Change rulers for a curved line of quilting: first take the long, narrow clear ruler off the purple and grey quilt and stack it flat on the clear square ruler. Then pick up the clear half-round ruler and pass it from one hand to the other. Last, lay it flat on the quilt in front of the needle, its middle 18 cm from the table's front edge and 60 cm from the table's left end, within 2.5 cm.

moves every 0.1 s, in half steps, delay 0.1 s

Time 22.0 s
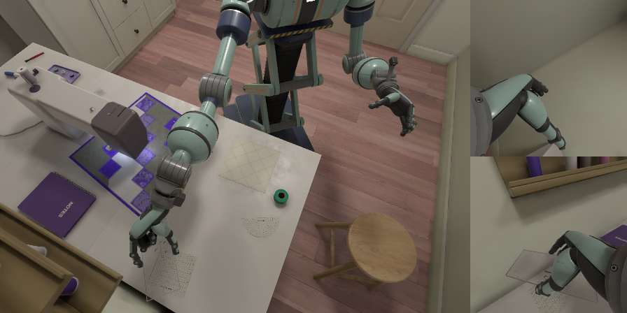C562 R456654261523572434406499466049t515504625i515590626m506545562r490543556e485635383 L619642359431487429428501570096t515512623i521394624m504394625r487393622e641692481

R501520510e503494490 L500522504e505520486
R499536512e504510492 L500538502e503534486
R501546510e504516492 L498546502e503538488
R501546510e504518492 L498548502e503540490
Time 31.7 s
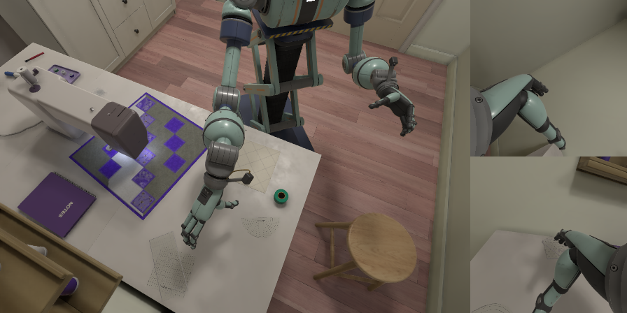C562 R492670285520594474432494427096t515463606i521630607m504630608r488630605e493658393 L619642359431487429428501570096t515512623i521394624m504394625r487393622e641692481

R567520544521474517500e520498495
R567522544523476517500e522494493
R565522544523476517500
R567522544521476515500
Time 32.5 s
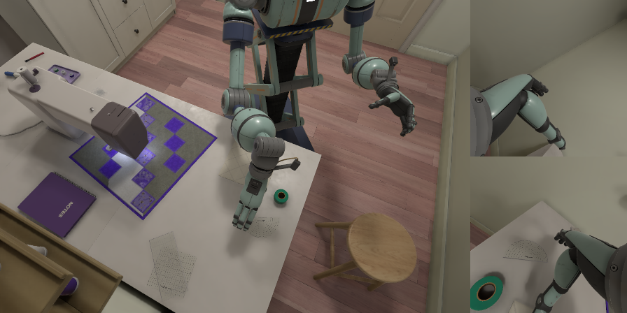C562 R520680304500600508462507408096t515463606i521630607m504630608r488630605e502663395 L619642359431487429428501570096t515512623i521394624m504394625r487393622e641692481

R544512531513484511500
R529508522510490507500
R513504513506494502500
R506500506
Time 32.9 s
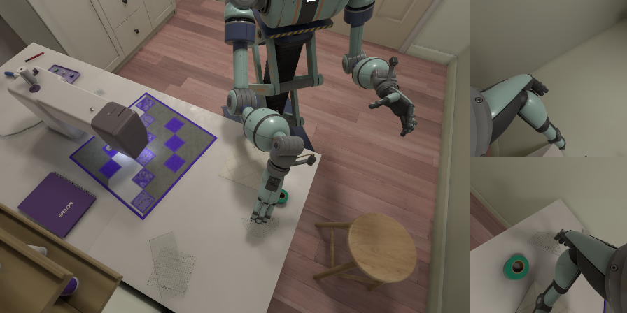C562 R529683310490598518472515405096t515463606i521630607m504630608r488630605e507663395 L619642359431487429428501570096t515512623i521394624m504394625r487393622e641692481

R500498504500500500500
hold
R500500502
R502514500
R506530500
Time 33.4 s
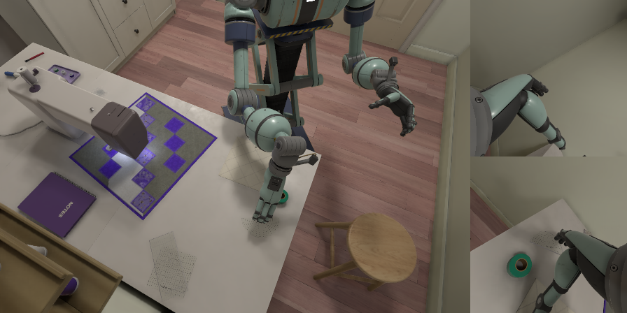C562 R530684311489598519473515405096t515463606i521630607m504630608r488630605e507663395 L619642359431487429428501570096t515512623i521394624m504394625r487393622e641692481

R506536500
R504530500
R500522502
R500516504
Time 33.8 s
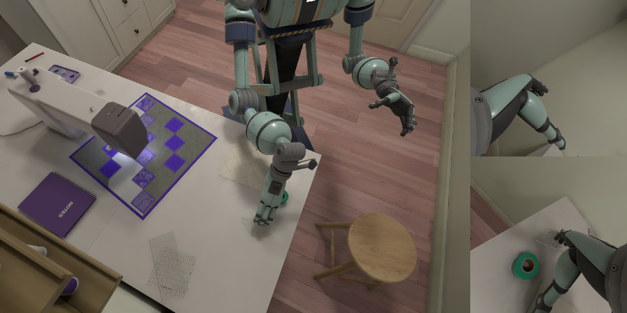C562 R531691310489598519473516405096t515463606i521630607m504630608r488630605e508664396 L619642359431487429428501570096t515512623i521394624m504394625r487393622e641692481

R500508504
hold
hold
R502504502502496500500e501484488
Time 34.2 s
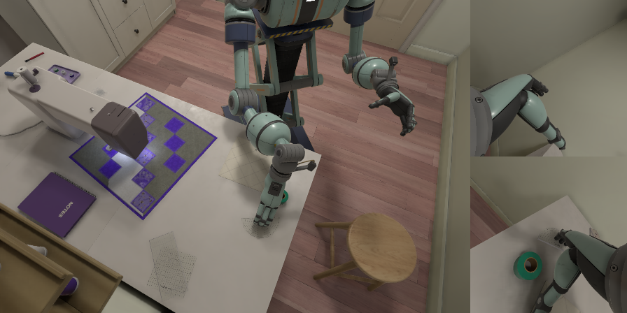C562 R531693310489598518473515405096t515463606i521630606m504631607r488630605e508665397 L619641359431487429428501570096t515512623i521394624m504394625r487393622e641692481

R504504500502490500500i500500501e497482486
R500504502502486500500
R498502504502482498500m501499502
R496502504502480498500
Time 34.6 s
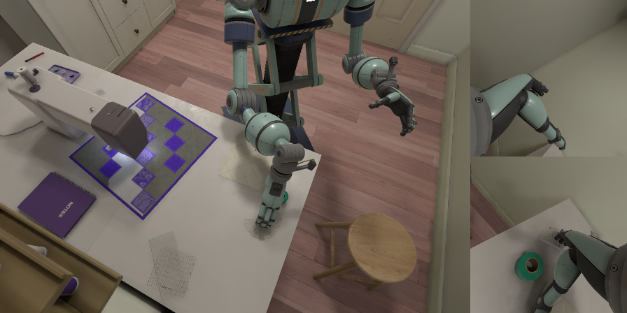C562 R532693310487598517479514403096t515463606i521631606m503631607r488630605e506665396 L619642359431487429428501570096t515512623i521394624m504394625r487393622e641692481

R494502504504480498500i500498501
R494504504504480500500
R496504502504478500500i500498501
R496504500504478500500m502498501
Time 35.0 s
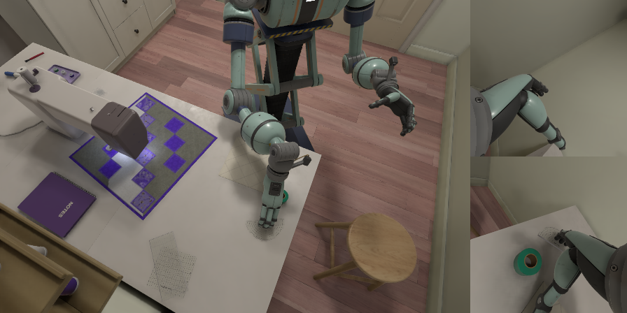C562 R531693310485598515493514401096t515463606i521630607m503631608r488630605e503666397 L619641359431487429428501570096t515512623i521394624m504394625r487393622e641692481

R494504500504480500500
R494504502504480498500
R496504502504480498500m502498502
R494504500504480500500
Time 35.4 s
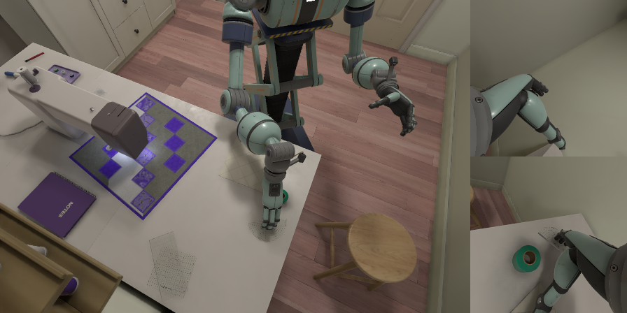C562 R530693309483598513507514401096t515463606i521630607m504631608r488630605e500666397 L619642359431487429428501570096t515512623i521394624m504394625r487393622e641692481

R494504498504478500500
R494504498504478500500
R496506498504480500500m501498501
R496506498504480500500i501500500
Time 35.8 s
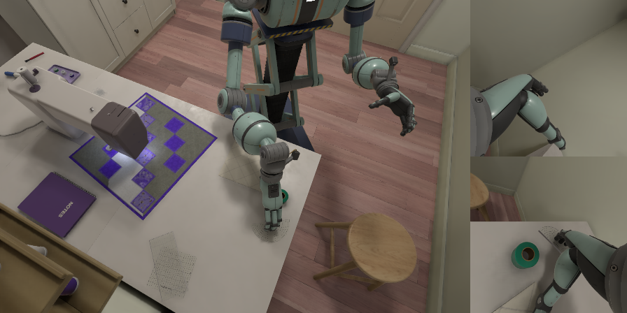C562 R530692308482598510522514403096t515463606i521630607m504630608r488630605e497665397 L619641359431487429428501570096t515512623i521394624m504394625r487393622e641692481

R494504498504480500500i501500500
R494504498504480500500i500500499
R496504496504480500500i499500500
R496504496504478500500
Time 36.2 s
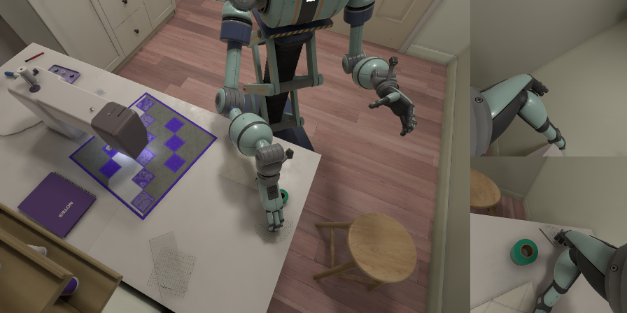C562 R529692306480598507536514408096t515463606i521630607m504630608r488630605e495664397 L619641359431487429428501570096t515512623i521394624m504394625r487393622e641692481

R496504496504478502500i500500501m501499502
R494504496504480502500
R496504494504480500500
R496506494504480500500i500499500
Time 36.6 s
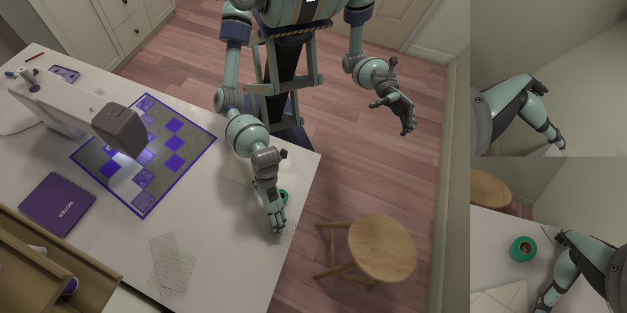C562 R529692304479598504549514414096t515463606i521631607m504631608r488630605e494662395 L619641359431487429428501570096t515512623i521394624m504394625r487393622e641692481

R496506494504480502500
R496504494504480502500
R498506492504478502500
R498506492504478502500m500498501
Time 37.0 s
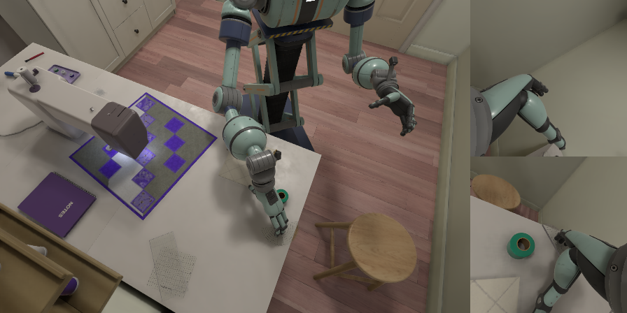C562 R528692302479598501561514422096t515463606i521630607m504631608r488630605e493660394 L619641359431487429428501570096t515512623i521394624m504394625r487393622e641692481

R498504494504480502500
R498504494504482502500
R498504496504486502500
R498504500502490500500
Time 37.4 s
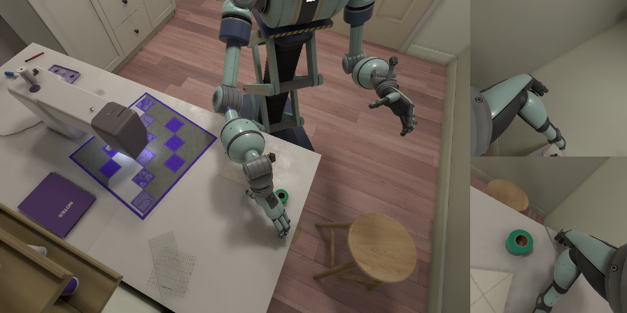C562 R528692299479598498571514431096t515463606i521630607m503630608r488630605e494657391 L619641359431487429428501570096t515512623i521394624m504394625r487393622e641692481

Rm501498502
hold
hold
R500504506502498506500m502498501
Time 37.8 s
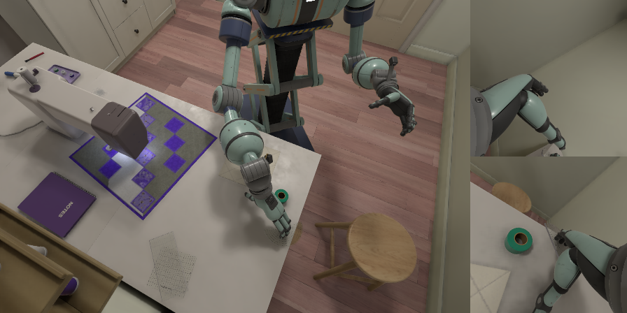C562 R528692298480598497574513434096t515463606i521630607m503630608r488630605e494656391 L619641359431487429428501570096t515512623i521394624m504394625r487393622e641692481

R500506508500496508500
R499506510498494508500
R499508512496494506500
R499508512498490506500
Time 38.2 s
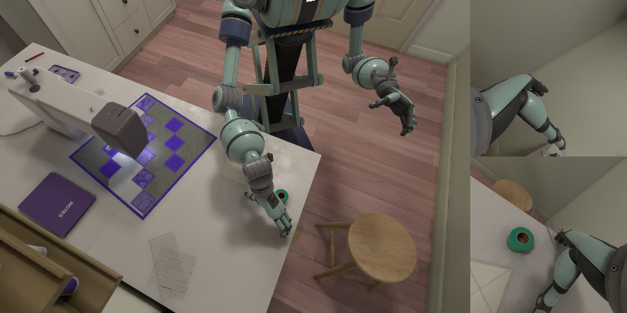C562 R528693299477597493576514436096t515463606i521630606m504630608r488630605e493657391 L619641359431487429428501570096t515512623i521394624m504394625r487393622e641692481

R497506510500486506500
R497506510502482504500
R497506510502480504500i501499502
R497506512504478502500
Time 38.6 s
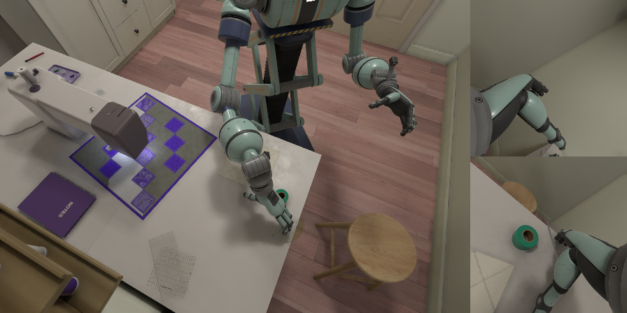C562 R528693300476596488582513444096t515463606i521631606m504630608r488630605e492658393 L619642359431487429428501570096t515512623i521394624m504394625r487393622e641692481

R497506512504478502500i501498502
R497506510504478504500i501497502m501499502
R497506510504478504500
R499506510504478504500i501497502
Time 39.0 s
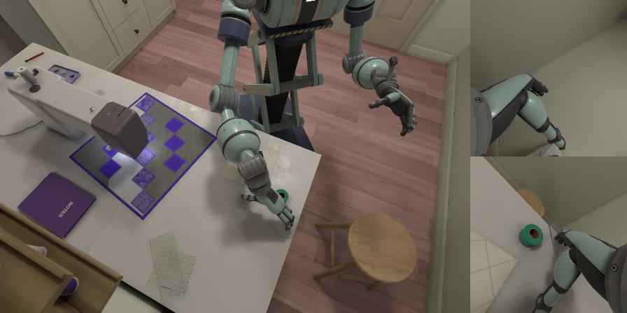C562 R528692301478596485589513457096t515463606i521631606m504630608r488630605e491657392 L619641359431487429428501570096t515512623i521394624m504394625r487393622e641692481

R500508508502478504500i501497502
R500508508502478504500
R499508510504478504500i501496502m502499501
R499506510504478504500
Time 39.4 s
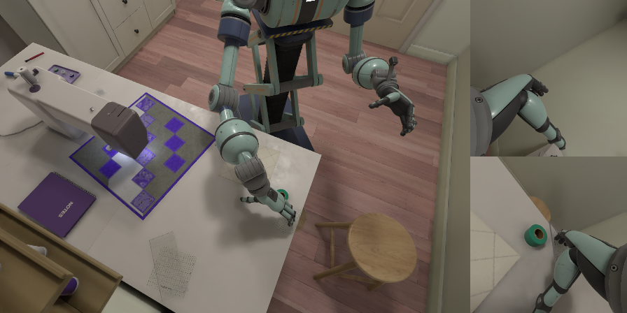C562 R529692301481596481595513471096t515463606i521631607m504630609r488630605e490656391 L619641359431487429428501570096t515512623i521394624m504394625r487393622e641692481

R502506508504478504500
R502508508502478504500
R503508510502478504500
R503506510502480504500
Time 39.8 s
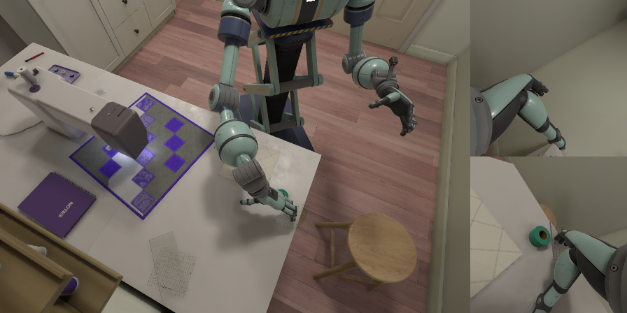C562 R530692302484596479598513487096t515463606i521630607m504630609r488630605e491654390 L619641359431487429428501570096t515512623i521394624m504394625r487393622e641692481

R504506508502484504500m501500500
Ri502497503
R498506506502496506500
R498506506i502497503
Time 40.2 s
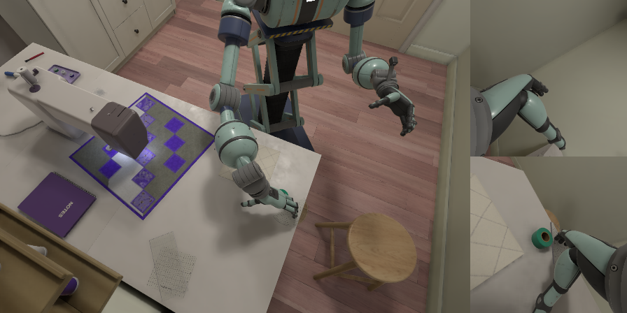C562 R531693302487597478599513495096t515463606i521630607m505630608r488630605e492653389 L619641359431487429428501570096t515512623i521394624m504394625r487393622e641692481

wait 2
Li499500500m500507500r500502500
Rm500499500 Li497500500m500533494r500520501
Ri502496503 Li495500500m501556473r501552487
Li495500500m502552457r502563458
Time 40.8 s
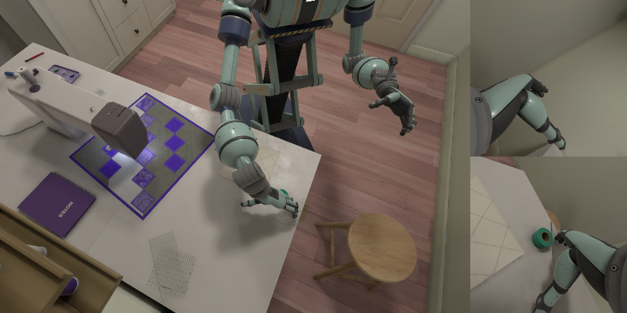C562 R531692302486597478599513496096t515463606i521631607m505631608r488630605e492652389 L619641359431487429428501570096t515512623i520394624m504405625r487398622e641692481

Lm502529460r502543447
Ri502495503 Lm501509477r502515460
Rm499500501 Lm501502491r501502485
Lm500500494r500500494
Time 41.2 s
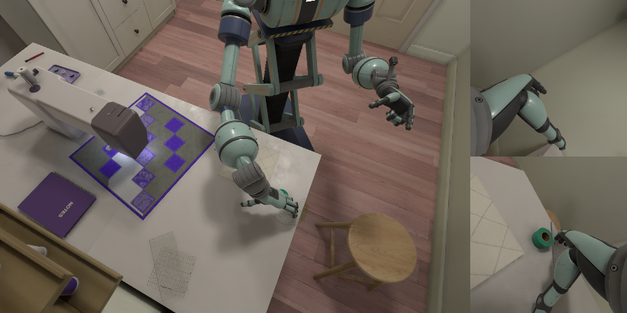C562 R531692302486597478599513496096t515463606i521631607m505630608r488630605e492652389 L619641359431487429428501570072t515512623i515395624m506456580r490460572e641692481

Lr500500497
hold
R500504504
R504498502
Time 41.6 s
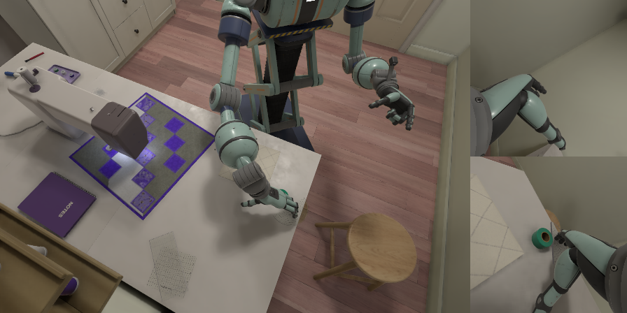C562 R531692302486597478599513496096t515463606i521630607m504630608r488630605e492652389 L619641359431487429428501570072t515512623i515395624m506456574r490460567e641692481

R506488500
R506474500i501496503m500500499
R504454504500502500500i500499501
R497434512500506498500i499503498
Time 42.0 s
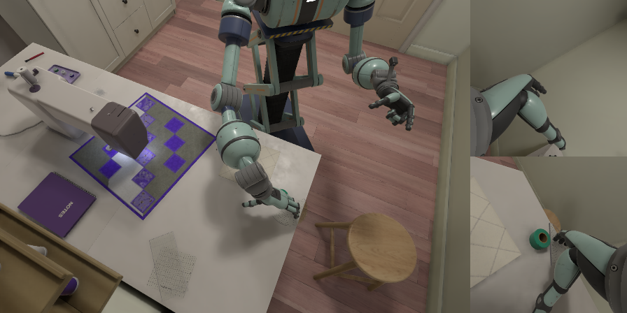C562 R532690302485596478599515496096t515463606i523626609m504630609r488630605e493650388 L619642359431487429428501570072t515512623i515395624m506456574r490460566e641692481

R487438523504516494500
R478458535507526488500i499503498
R473480542509532485500
R471488544509534485500
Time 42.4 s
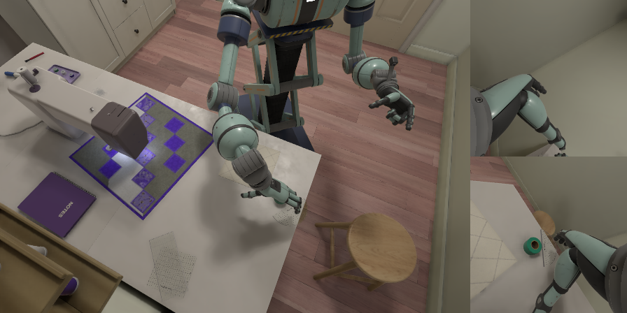C562 R530679305487598482598511486096t515463606i522629608m504630608r488630605e489651389 L619642359431487429428501570072t515512623i515395624m506456574r490460566e641692481

R471488546509534485500 L492504496502500498500t500497501i500509502
R471488546509536485500 L481512485506500492500t500493502i500512502
R471488546509536485500 L464520472511502489500t500490501i500514501
R471490544509534485500 L450526461515504485500t500489501i500505500
